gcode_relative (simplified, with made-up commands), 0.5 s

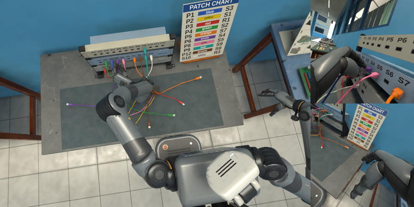R 306 -420 225, -7 29 -95, 98 18 -2, 96, tips 17 -13 122, 29 106 123, 6 107 125, -18 107 121. L 649 347 196, 93 11 -36, -6 -90 -43, 0, tips 15 -41 124, 24 -57 125, 6 -48 124, -13 -40 63. Base. Camera 186 198 1196, 21 -3 -98, -15 -99 0

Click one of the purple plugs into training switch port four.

T2 G91 G1 X-11.1 Y-0.8 Z4.6 A0.0 B0.0 C0.0 S21.6
T2 M100 (thumb) -0.6 21.0 2.5
T2 M100 (index) 1.2 -14.5 1.2
T2 M100 (middle) 0.0 -19.6 1.8
T2 M100 (ring) 0.0 0.0 3.3
M100 (base) -0.1 0.0 -0.1
